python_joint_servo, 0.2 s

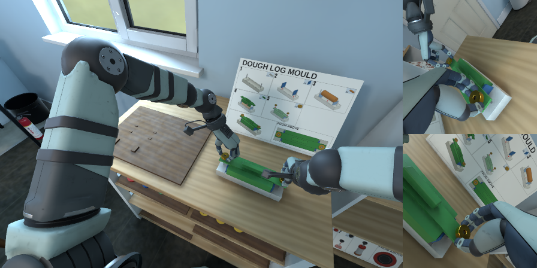R joints 136 11 43 121 46 14 11, 484 -85 903, 0 1 -100, 100 -1 0, 19, tips 12 19 104, 20 51 105, 5 50 105, -9 36 47. L joints 131 18 17 93 -16 -46 -90, 489 109 907, 0 0 -100, 18 98 0, 19, tips 12 -23 104, 20 -54 105, 5 -54 106, -8 -36 47. Torso joints 667. Base. Head 24 47. Camera 128 33 1400, 62 28 -73, 41 -91 0
right.servo_j([2.368, 0.199, 0.753, 2.114, 0.796, 0.241, 0.192])
right.gripper.move(0.019)
right.move_thumb(0.012, 0.019, 0.104)
right.move_index(0.020, 0.051, 0.105)
right.move_middle(0.005, 0.050, 0.105)
right.move_ring(-0.009, 0.036, 0.047)
left.servo_j([2.284, 0.318, 0.296, 1.631, -0.286, -0.801, -1.571])
left.gripper.move(0.019)
left.move_thumb(0.012, -0.023, 0.104)
left.move_index(0.020, -0.054, 0.105)
left.move_middle(0.005, -0.054, 0.106)
left.move_ring(-0.008, -0.036, 0.047)
torso.move(0.667)
base.move(0.000, 0.000, 0.000)
head.move(0.427, 0.819)

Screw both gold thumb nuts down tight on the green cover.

right.servo_j([2.342, -0.011, 0.809, 1.987, 1.053, 0.025, 0.723])
right.gripper.move(0.004)
right.move_thumb(0.014, 0.034, 0.101)
right.move_index(0.018, 0.041, 0.101)
right.move_middle(0.004, 0.045, 0.103)
right.move_ring(-0.008, 0.035, 0.047)
left.servo_j([2.177, 0.211, 0.289, 1.401, -0.419, -1.148, -1.804])
left.gripper.move(0.004)
left.move_thumb(0.013, -0.037, 0.100)
left.move_index(0.019, -0.047, 0.103)
left.move_middle(0.005, -0.046, 0.102)
left.move_ring(-0.008, -0.035, 0.048)
